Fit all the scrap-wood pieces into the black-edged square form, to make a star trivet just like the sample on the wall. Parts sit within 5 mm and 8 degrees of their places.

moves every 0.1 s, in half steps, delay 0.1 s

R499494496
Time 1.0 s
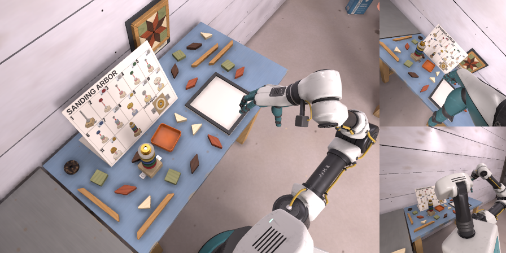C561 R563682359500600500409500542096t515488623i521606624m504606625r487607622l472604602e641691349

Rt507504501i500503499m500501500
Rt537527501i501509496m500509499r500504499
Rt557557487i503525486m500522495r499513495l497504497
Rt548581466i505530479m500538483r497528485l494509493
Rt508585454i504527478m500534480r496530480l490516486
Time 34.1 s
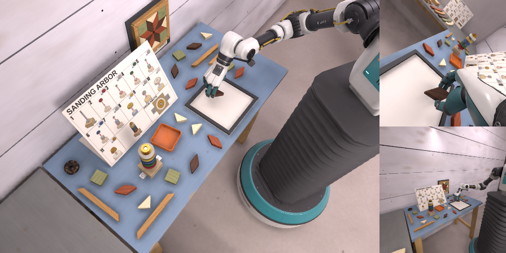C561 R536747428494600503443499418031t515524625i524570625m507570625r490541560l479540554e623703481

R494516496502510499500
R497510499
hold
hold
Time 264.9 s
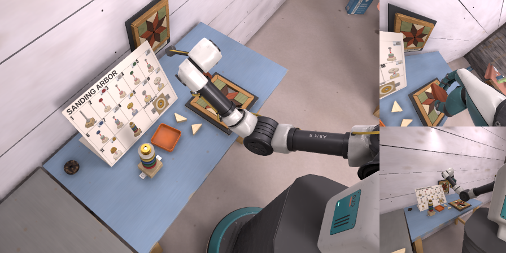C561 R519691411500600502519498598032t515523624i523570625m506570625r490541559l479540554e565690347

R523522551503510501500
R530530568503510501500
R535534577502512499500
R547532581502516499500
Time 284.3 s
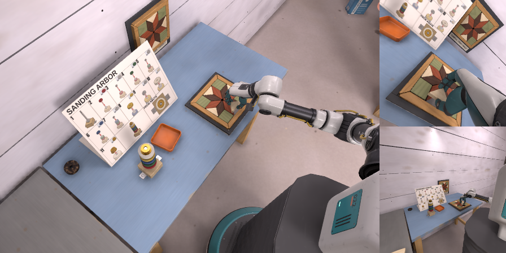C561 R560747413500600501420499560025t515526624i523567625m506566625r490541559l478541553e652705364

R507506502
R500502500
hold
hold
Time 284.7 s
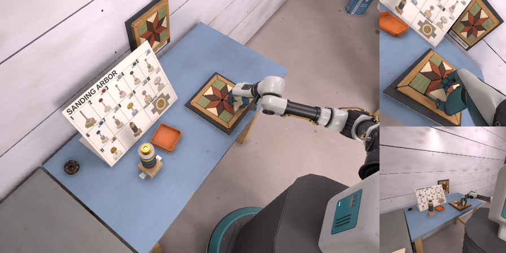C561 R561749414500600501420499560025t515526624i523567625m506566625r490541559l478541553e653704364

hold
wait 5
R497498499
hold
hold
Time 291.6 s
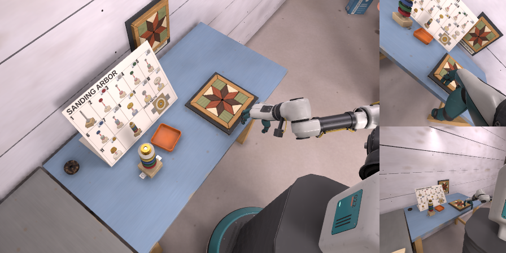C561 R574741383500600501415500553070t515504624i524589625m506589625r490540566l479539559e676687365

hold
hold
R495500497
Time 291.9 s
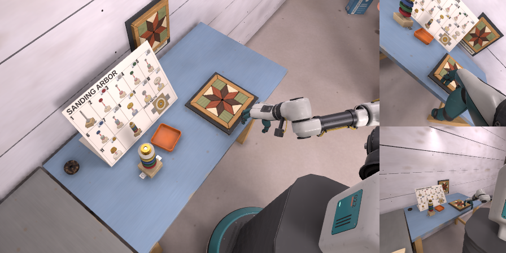C561 R575741384500600501414500552070t515504624i524589625m506589625r490540566l479539559e676685367

done
